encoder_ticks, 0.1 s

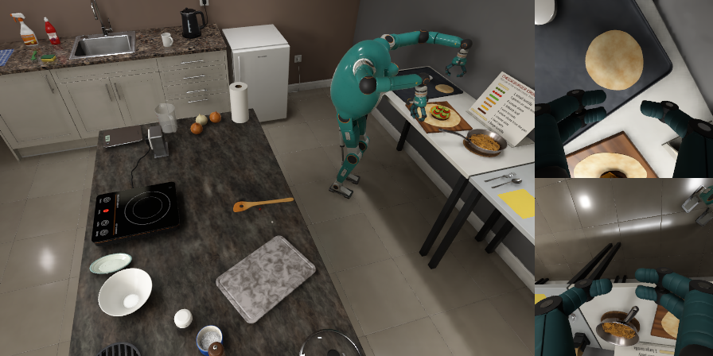R joints 76 97 -58 118 95 -85 -87, 409 -377 1051, 20 -6 -98, -61 77 -17, 26, tips 0 -22 129, 12 21 131, -12 21 131. L joints 73 72 -55 73 -91 94 19, 520 436 984, 0 -1 -100, 100 6 0, 39, tips 0 28 129, 12 -28 131, -12 -28 131. Torso joints 485. Base. Camera 442 -2230 2151, -35 63 -69, 88 48 0
2916,3148,1391,3391,3127,1085,1058,26,0,-22,129,12,21,131,-12,21,131,2874,2871,1418,2876,1017,3120,2268,39,0,28,129,12,-28,131,-12,-28,131,485,0,0,2048

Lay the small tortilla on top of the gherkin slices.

2916,3149,1391,3391,3128,1085,1058,26,0,-22,129,12,20,130,-12,21,131,2852,2827,1403,2790,997,3078,2214,36,0,26,129,12,-26,130,-12,-26,130,484,0,0,2048
